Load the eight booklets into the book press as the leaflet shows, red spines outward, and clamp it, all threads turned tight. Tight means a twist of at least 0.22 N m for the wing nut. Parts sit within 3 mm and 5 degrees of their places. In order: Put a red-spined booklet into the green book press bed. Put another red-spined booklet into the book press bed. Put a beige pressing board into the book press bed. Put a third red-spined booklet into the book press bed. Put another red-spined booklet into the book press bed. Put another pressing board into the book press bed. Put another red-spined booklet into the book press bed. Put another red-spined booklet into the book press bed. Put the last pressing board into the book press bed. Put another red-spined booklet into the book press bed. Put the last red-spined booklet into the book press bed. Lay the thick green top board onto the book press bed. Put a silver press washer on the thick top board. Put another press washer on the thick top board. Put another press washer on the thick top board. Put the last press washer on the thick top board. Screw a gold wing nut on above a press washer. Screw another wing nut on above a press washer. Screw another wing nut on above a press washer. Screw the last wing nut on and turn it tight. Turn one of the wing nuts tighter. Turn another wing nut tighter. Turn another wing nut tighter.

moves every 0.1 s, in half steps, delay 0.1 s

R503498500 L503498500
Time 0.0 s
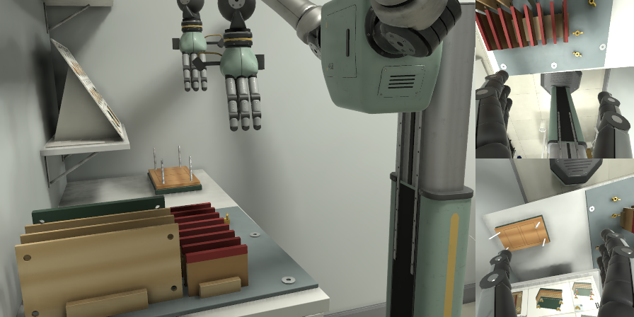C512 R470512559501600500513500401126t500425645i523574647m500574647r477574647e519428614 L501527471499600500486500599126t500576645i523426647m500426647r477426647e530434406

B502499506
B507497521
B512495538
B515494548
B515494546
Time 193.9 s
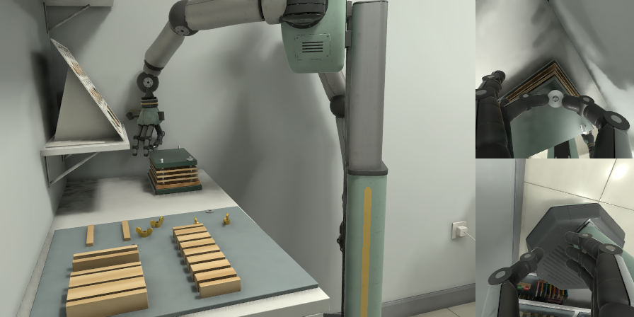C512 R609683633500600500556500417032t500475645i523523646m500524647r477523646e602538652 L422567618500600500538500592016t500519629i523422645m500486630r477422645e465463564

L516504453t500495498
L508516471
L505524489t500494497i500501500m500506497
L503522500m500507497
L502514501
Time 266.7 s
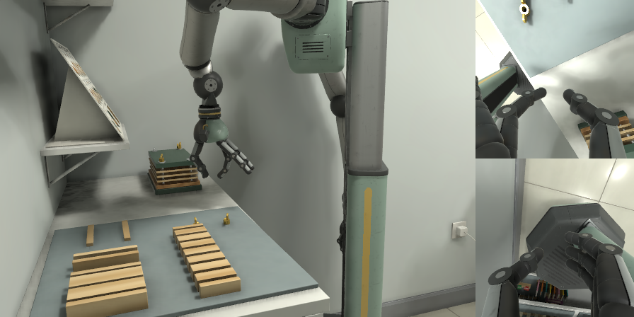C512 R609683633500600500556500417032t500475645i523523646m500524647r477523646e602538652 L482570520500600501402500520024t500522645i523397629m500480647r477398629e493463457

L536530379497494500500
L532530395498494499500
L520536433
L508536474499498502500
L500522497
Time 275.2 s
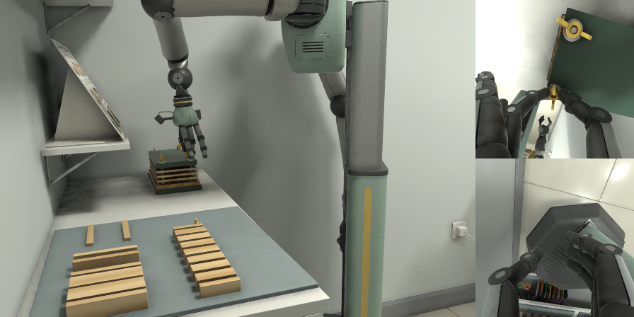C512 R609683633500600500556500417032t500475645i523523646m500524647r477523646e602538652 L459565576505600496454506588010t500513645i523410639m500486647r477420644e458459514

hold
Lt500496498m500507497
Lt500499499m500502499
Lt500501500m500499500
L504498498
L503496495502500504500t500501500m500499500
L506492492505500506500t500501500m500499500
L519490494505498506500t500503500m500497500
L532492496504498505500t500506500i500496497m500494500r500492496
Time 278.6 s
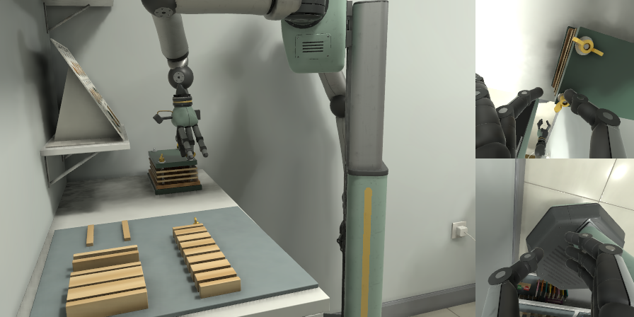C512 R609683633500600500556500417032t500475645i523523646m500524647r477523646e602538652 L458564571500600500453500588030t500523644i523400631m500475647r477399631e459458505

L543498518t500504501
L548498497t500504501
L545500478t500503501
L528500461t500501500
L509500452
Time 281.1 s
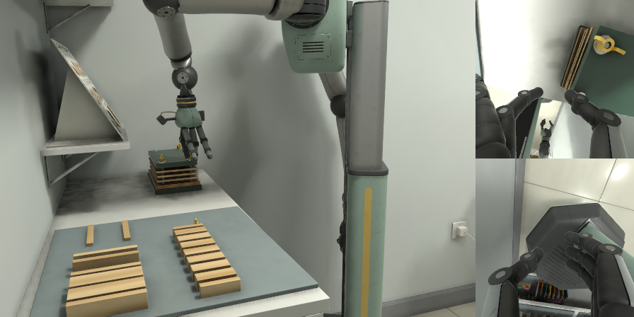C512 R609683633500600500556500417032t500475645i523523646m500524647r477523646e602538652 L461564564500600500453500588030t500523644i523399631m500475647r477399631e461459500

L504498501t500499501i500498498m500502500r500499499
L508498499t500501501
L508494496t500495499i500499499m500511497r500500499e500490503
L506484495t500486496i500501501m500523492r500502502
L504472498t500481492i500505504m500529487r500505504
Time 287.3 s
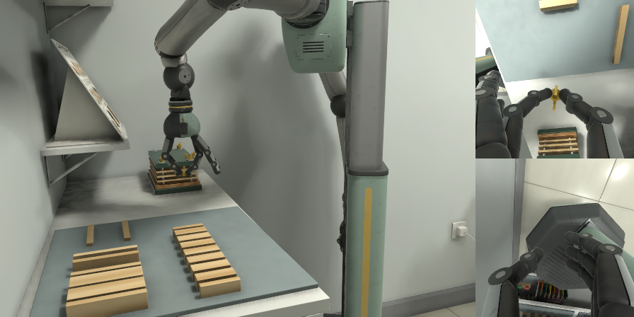C512 R609683632500600500556500417032t500475645i523523646m500524647r477523646e602538652 L463562513500600499400499491009t500515645i523418643m500489646r477416643e498462453

L457468624501522498500r500503501e396476593
L458474627500522500500e401466609
L455480630500524500500e412474619
L455486630500524500500e426478619
L456490633502524501500e438468630
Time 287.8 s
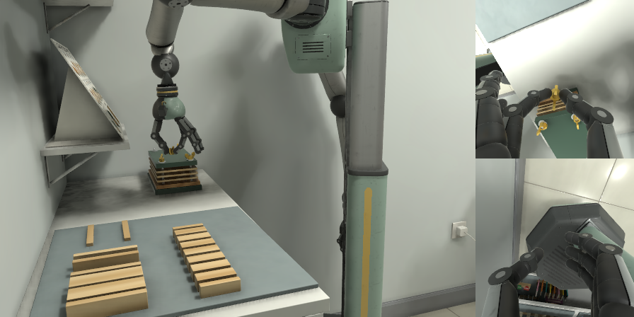C512 R609683633500600500556500417032t500475645i523523646m500524647r477523646e602538652 L450555547501600499401501512009t500515645i523419644m500488646r477419644e471456480

L455492630502524501500e451476629
L455492630502522501500t500494498m500509496r500501500e464494628
L456494628502522501500t500493497i500501500m500511495r500502501e475500626
L455494630500524503500t500494498m500509496r500502501
L455492627500524503500i500502500
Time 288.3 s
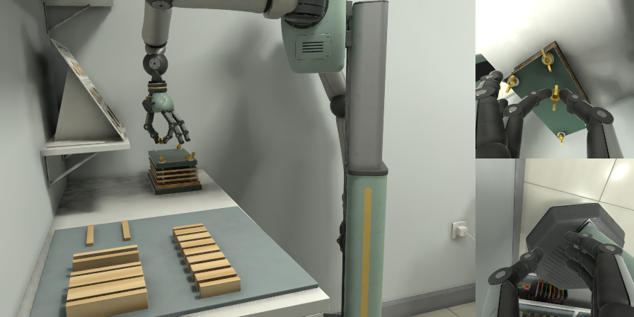C512 R609683633500600500556500417032t500475645i523523646m500524647r477523646e602538652 L436553583500600500406500534009t500515645i523420644m500489646r477421644e458452516

L456492628502524501500t500493497m500511495
L458498622502522501500t500492497i500501501m500513494
L462504610502518501500t500490496m500515493
L471512580500514503500t500489496m500516493
L486524537t500488495m500518491
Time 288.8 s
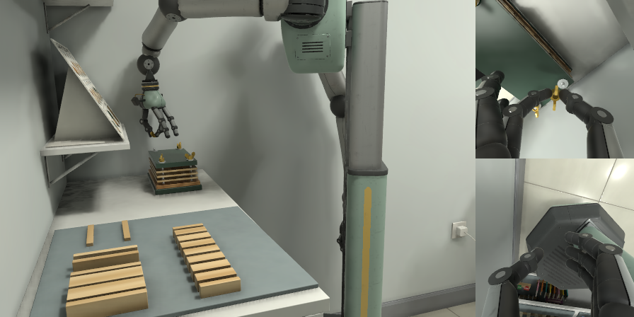C512 R609683633500600500556500417032t500475645i523523646m500524647r477523646e602538652 L424553616501600500415501552009t500515645i523421645m500489646r477422645e461455555

L497524505i500501500r500501500
L497512493502500501500t500490496m500515493
Lt500494498i500501500m500509496r500501501
Lt500495498i500499500m500508497r500499500
Li500498499
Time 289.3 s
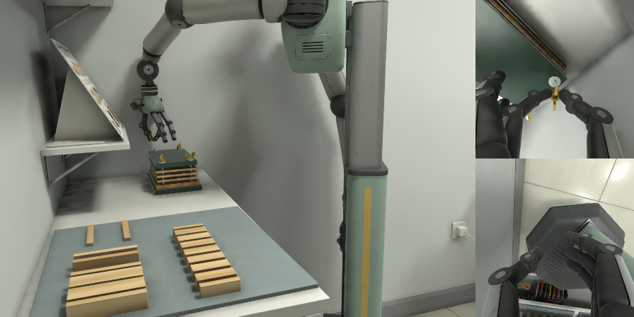C512 R609683633500600500556500417032t500475645i523523646m500524647r477523646e602538652 L423557618500600500416500554009t500515645i523423645m500489646r477422645e464459562

L504500498r500498499
L502504497501500498500
L500512493502500497500
L500520493502500494500
L501524496502500494500
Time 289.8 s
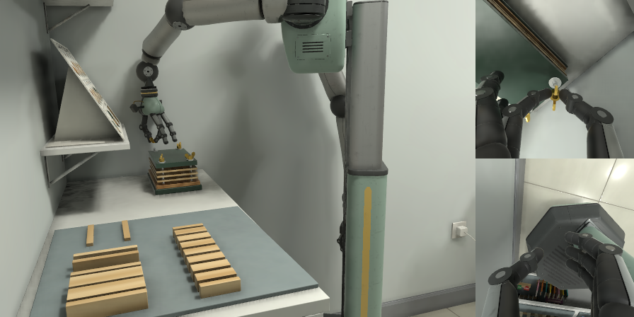C512 R609683633500600500556500417032t500475645i523523646m500524647r477523646e602538652 L423559618502600501416501554009t500515645i523421644m500488646r477421644e464460562

L500522497
L502518497501500498500
L502512497
L501510496i500499500m500509496
L501508496t500494498i500501500m500510496r500501500
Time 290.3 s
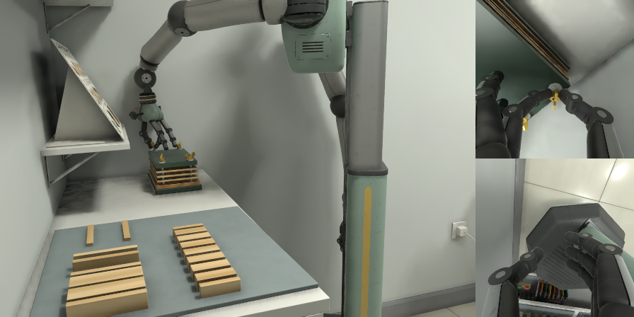C512 R609683633500600500556500417032t500475645i523523646m500524647r477523646e602538652 L423564618504600502416503554007t500515644i523421644m500490645r477420644e465464564

L502508497t500492497m500512495
Lt500491497m500513495r500501501
Lt500490497m500515494
L502504497t500489496m500517493
Li500500501r500501500
L502502497
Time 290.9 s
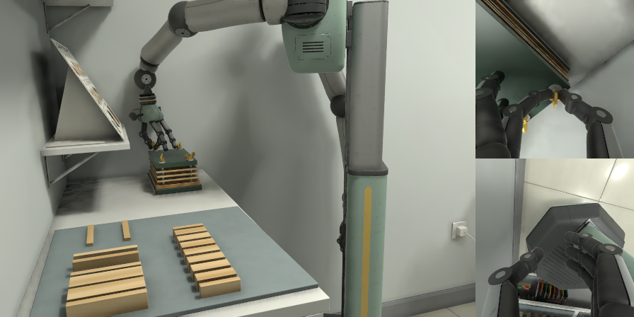C512 R609683633500600500556500417032t500475645i523523646m500524647r477523646e602538652 L423564618504600502416503554006t500514644i523422644m500490645r477421645e465465564

L502496497
L502486497
L502474497
L503464492500502500500t500493498m500510496r500501500
L506464485499504502500t500496499m500504499
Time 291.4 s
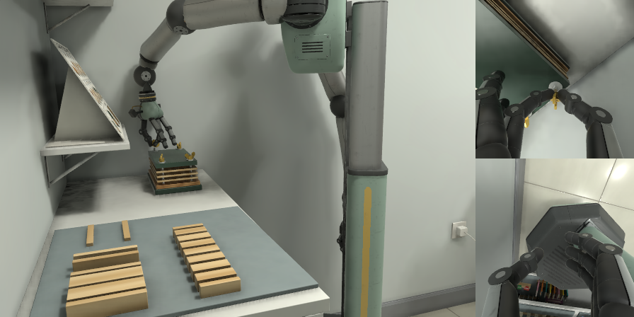C512 R609683633500600500556500417032t500475645i523523646m500524647r477523646e602538652 L423561618504600502416503554000t500512644i523422645m500495644r477422645e464463563

L508478471498506503500i500499499r500499500
L511492456499510504500t500496499m500503499
L512508455499510504500t500495499m500505498
L510520468499508504500
L506528485t500495498i500501500m500506497
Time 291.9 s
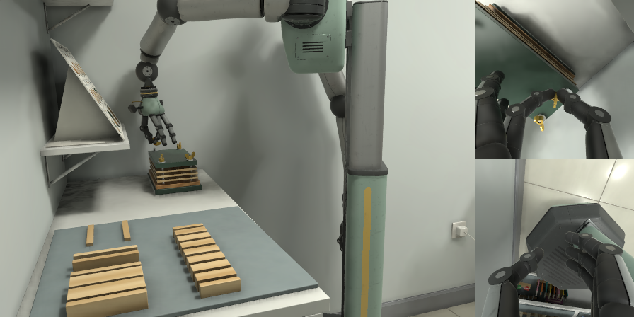C512 R609683633500600500556500417032t500475645i523523646m500524647r477523646e602538652 L425559609501600500420501560000t500512644i523421645m500494645r477421645e460458552

L503530495t500494498m500507497r500501500
L503528500
L503522500m500508497
L502514497
L502508497m500509496
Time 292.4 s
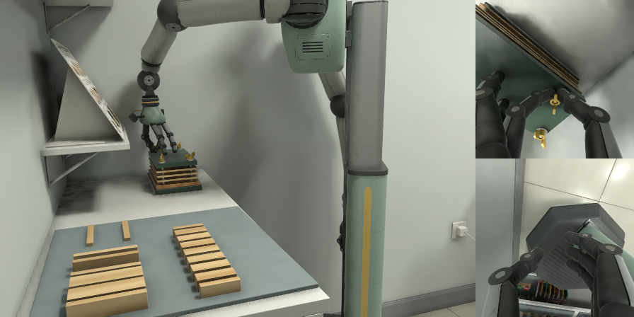C512 R609683633500600500556500417032t500475645i523523646m500524647r477523646e602538652 L425566608500600500420500561000t500511644i523422645m500493645r477422645e460462552

L502504497t500494497m500511495
L502500497t500492497m500512495
L502488497t500491496m500514493
L502468497t500490496m500515493
L502456501m500516492
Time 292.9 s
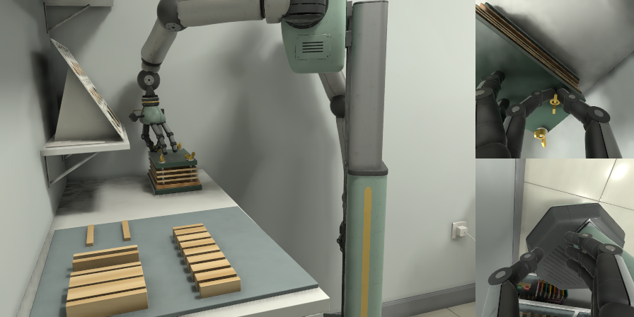C512 R609683633500600500556500417032t500475645i523523646m500524647r477523646e602538652 L425564608500600500421500561000t500511644i523422645m500494645r477422645e460462551

L499458509t500489495
L497470522
L489484536
L488494538
L493498527
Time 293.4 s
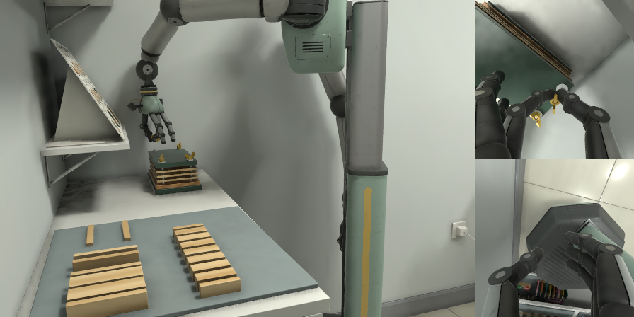C512 R609683633500600500556500417032t500475645i523523646m500524647r477523646e602538652 L423557614500600500420500561000t500510644i523422645m500494645r477422645e461458556

L498498513
L500498503
hold
hold
hold
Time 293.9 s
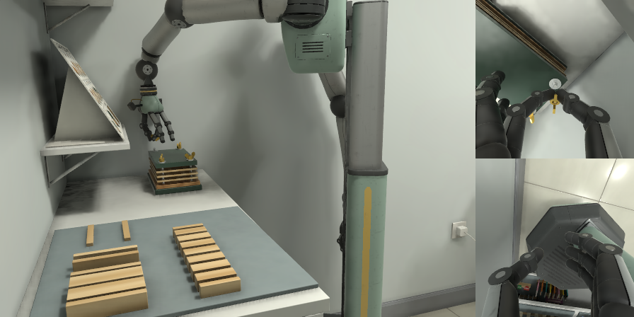C512 R609683633500600500556500417032t500475645i523523646m500524647r477523646e602538652 L422557617500600500421500561000t500510644i523422645m500494645r477422645e464459562

L501502498
L501508496501500498500
L501516496502500494500
L499522494500500493500
L499520494499500494500
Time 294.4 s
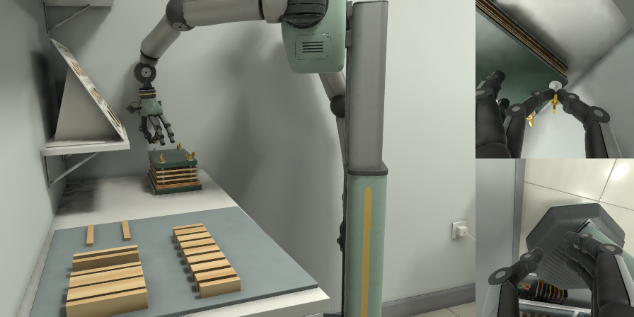C512 R609683633500600500556500417032t500475645i523523646m500524647r477523646e602538652 L422560617503600500420502561000t500510644i523422645m500494645r477422645e464461563

L502518497501500496500
L502514497
L502510497
L502508497
L502508497
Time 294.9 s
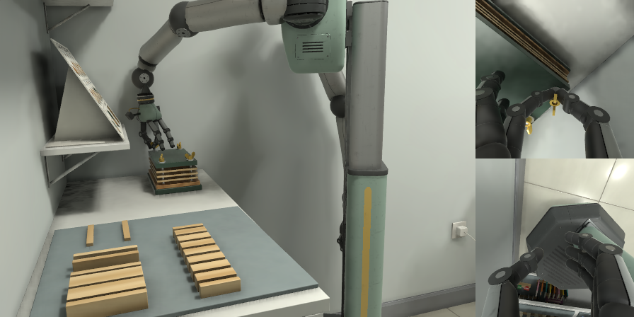C512 R609683633500600500556500417032t500475645i523523646m500524647r477523646e602538652 L422564617506600500420504560000t500510644i523422645m500494645r477422645e466465566

hold
hold
hold
hold
L504494498
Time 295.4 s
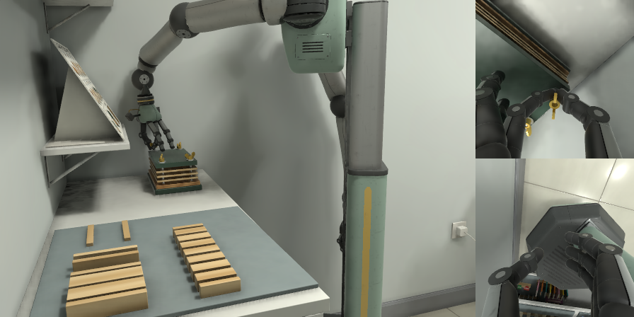C512 R609683633500600500556500417032t500475645i523523646m500524647r477523646e602538652 L422565617506600500421504561000t500510644i523422645m500495645r477422645e466466566

L504484498
L502470497
L501462496
L502466497
L502478497
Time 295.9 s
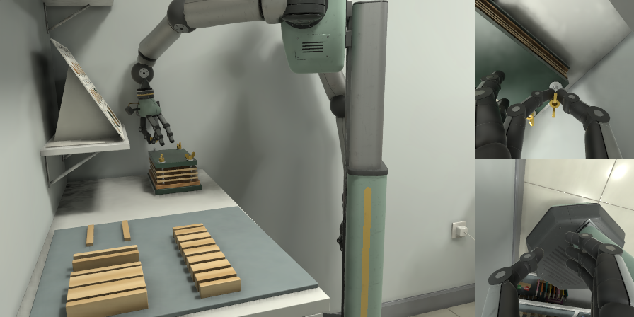C512 R609683633500600500556500417032t500475645i523523646m500524647r477523646e602538652 L422559617506600500421504561000t500510644i523422645m500494645r477422645e465462564

L501488498
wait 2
L502498497
hold
L502500497
L502506497
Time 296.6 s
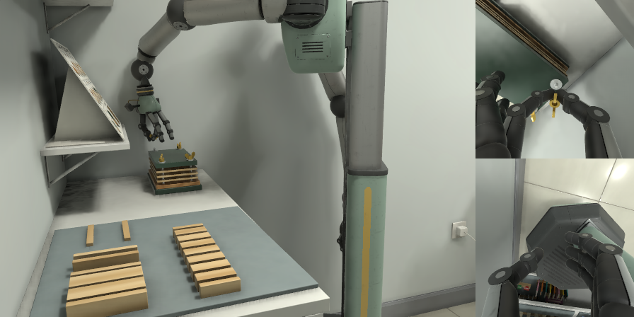C512 R609683633500600500556500417032t500475645i523523646m500524647r477523646e602538652 L422557617506600500421504561000t500510644i523422645m500494645r477422645e465460564

L501514496
L499518494
L499522494
L499522494
L501520496
